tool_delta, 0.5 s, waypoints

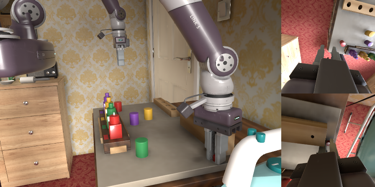R 170 257 433, 3 100 1, 56 -1 -83, 14. L -99 65 983, 1 100 0, 24 0 -97, 27. Base. Camera 291, -1 22 98, 100 4 0

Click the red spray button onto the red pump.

R476463470500500506486 L500500500 B500500500
